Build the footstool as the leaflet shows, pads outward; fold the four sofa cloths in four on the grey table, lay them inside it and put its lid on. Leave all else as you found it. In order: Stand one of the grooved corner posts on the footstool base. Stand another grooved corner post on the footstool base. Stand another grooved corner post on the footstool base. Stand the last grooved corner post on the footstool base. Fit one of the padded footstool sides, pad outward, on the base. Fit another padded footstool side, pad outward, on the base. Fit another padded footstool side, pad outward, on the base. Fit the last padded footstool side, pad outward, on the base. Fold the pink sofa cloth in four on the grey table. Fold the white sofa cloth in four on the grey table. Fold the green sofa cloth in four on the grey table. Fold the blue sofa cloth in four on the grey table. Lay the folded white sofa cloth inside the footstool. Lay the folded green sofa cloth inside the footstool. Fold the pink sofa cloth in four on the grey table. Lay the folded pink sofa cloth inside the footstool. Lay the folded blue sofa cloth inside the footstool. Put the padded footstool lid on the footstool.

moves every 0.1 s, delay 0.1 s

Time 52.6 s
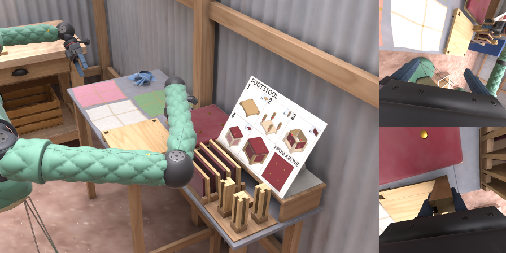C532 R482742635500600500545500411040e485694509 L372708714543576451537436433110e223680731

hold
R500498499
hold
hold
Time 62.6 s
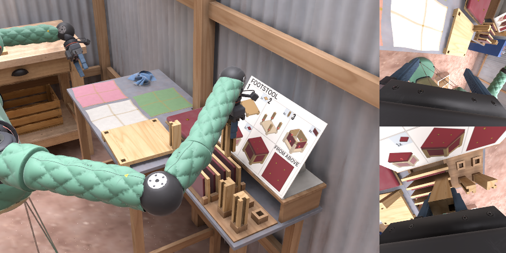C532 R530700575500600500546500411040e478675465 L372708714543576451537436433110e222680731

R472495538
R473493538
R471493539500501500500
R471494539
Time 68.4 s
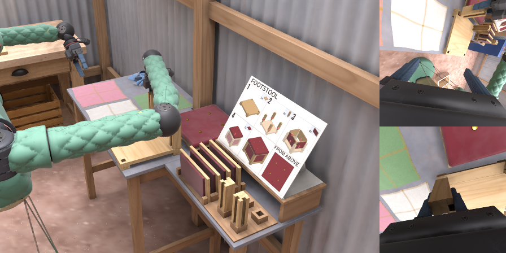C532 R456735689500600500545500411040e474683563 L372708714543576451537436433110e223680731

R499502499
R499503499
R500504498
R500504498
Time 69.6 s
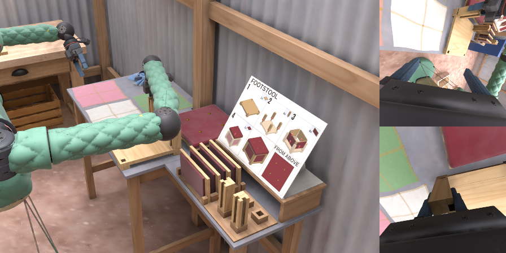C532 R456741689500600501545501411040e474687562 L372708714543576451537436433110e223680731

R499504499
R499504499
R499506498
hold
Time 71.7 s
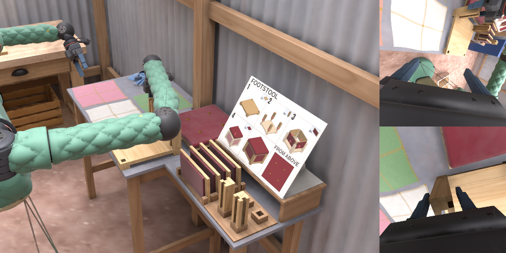C532 R456738689501600501545500411062e474686563 L372708714543576451537436433110e223680731

R499470499
R500465498
R504466491499500501500e499483502
R508470483
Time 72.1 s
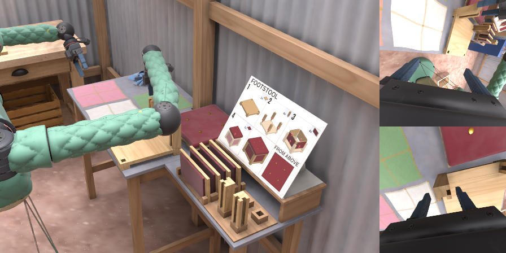C532 R456726688500600500545500411062e474679562 L372708714543576451537436433110e223680731

R514480471
R518492461
R522499455
R522499454500499500500e512504460
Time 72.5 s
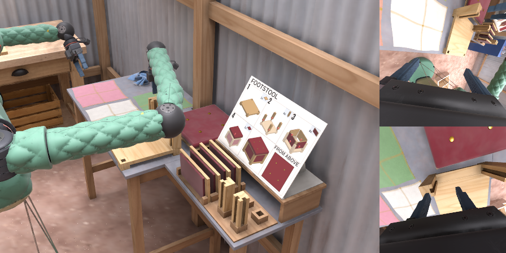C532 R464721673500600500545500411062e479678548 L372708714543576451537436433110e223680732

R522498454e510500462
R520498455 Le505500503
R521499454
R522498454
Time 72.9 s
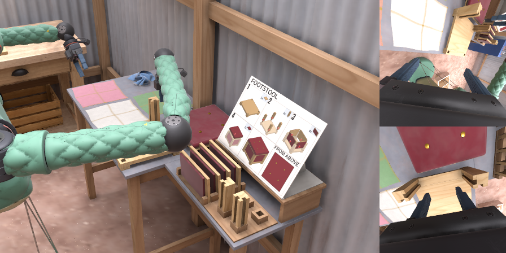C532 R473720654500600500546500411062e484677528 L372708714543576451537436433110e223680731

R522500454
R522498455
R522498455
R522498454500499500500e500503461
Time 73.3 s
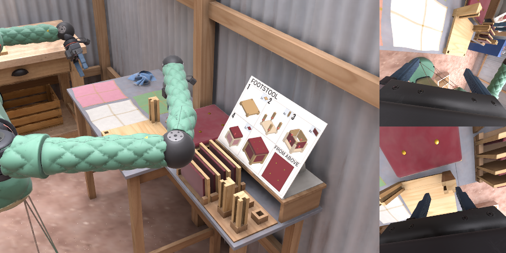C532 R483721635500600500546500411062e485679509 L372708714543576451537436433110e223680731

R521498455e499501464
R521498455e498501464 Le506500503
R522499455e496500463
R522501454 Le506505503
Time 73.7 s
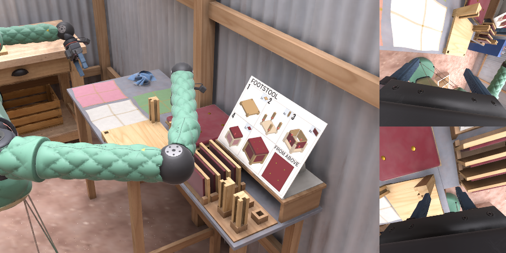C532 R492721616500600500546500411062e484679490 L372708714543576451537436433110e223681731

R522496456
R522498454
R522501454
R523498454
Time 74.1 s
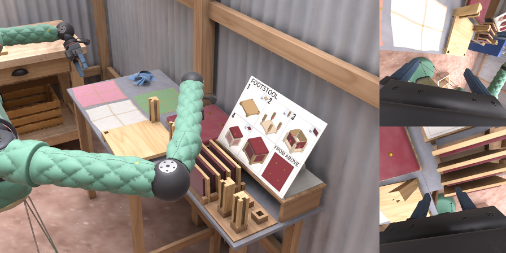C532 R502721597500600500546500411062e481680472 L372708714543576451537436433110e223680731

R522499455500499500500
R522499454
R521499455
R522499454e488499471
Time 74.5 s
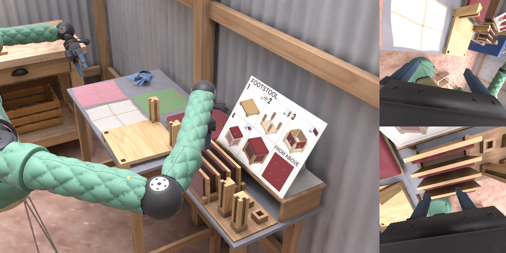C532 R512721578500600500547501412062e475681457 L372708714543576451537436433110e223680731

R522499455
R522498455
R522499454
R521499455499499500500
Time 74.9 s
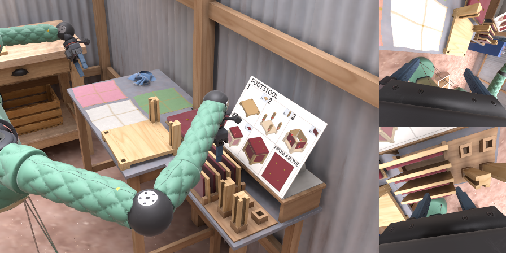C532 R521721559500600500547501412062e469681444 L372708714543576451537436433110e223680731

R522499454e488500479
R522499455e488499480
R522499455e488500481
R522499455e488501482
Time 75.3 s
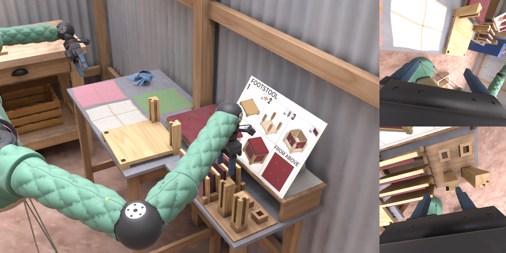C532 R531721540499600500548500412062e463681434 L372708714543576451537436433110e223680731

R522499455
R520501457
R516509465
R512519474500500499497
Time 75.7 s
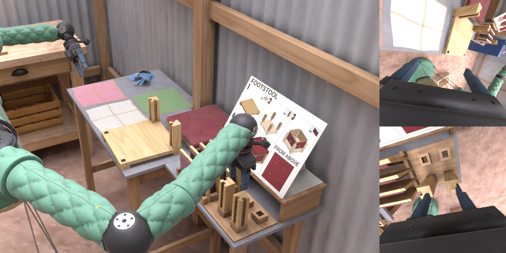C532 R540722522499600500548500412062e458682427 L372708714543576451537436433110e223680731

R506528487
R501532495
R499530499e503506504
R499524500500500500497e504504505
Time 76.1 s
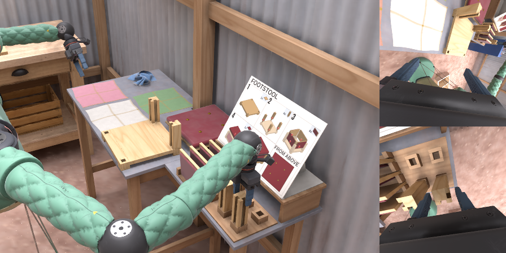C532 R541735519500600500548500412059e457685425 L372708714543576451537436433110e223680731

R499516500
R499511499
R499504499
hold
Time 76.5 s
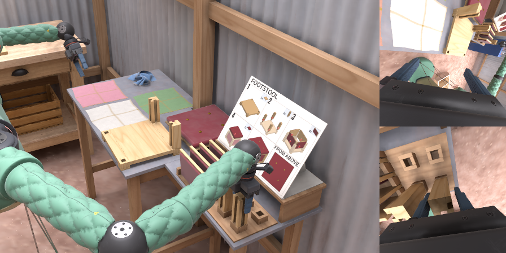C532 R541741519500600500548500412056e457686425 L372708714543576451537436433110e223680731

R499499500
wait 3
R499498501500499500492
R499499501
R499499501
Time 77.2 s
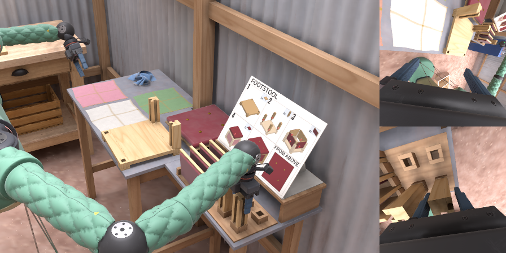C532 R541741519500600500549500413048e457686425 L372708714543576451537436433110e223680731

hold
hold
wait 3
R499499499500500499460
R499499499500500499460
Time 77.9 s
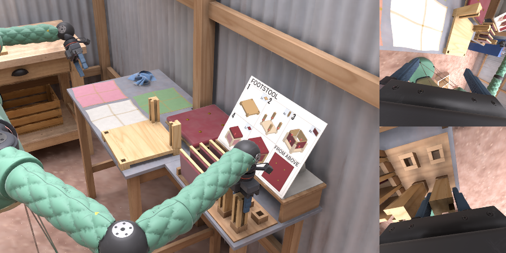C532 R541741520500600500549500413046e457686425 L372708714543576451537436433110e223680731

R499498499501500500460
R499498500500500500490
R499498500500500500490
R499499500500500500490
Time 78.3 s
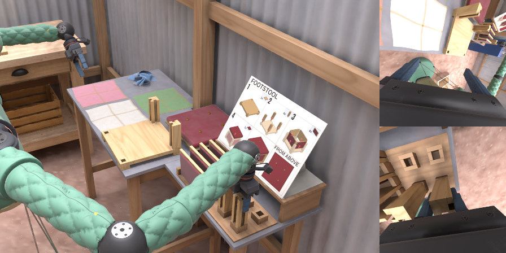C532 R541741520500600500549500413040e457686425 L372708714543576451537436433110e223680731

hold
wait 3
R499494499
R499488499
R499481500
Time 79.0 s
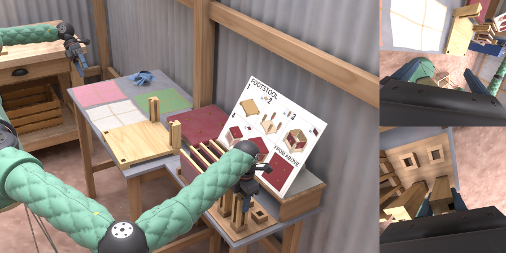C532 R541740519500600500549500413040e457686425 L372708714543576451537436433110e223680731

R499476500
R499469499
R497466499
R491465500500498500500e502491501
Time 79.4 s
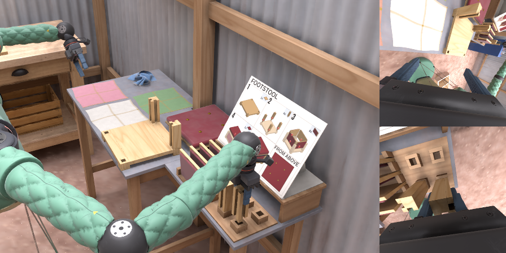C532 R541730519500600500549500413040e457683425 L372708714543576451537436433110e223680731

R483467501500497500500e498489499
R471473501500495500500
R461481501500492500500
R455487502500491501500
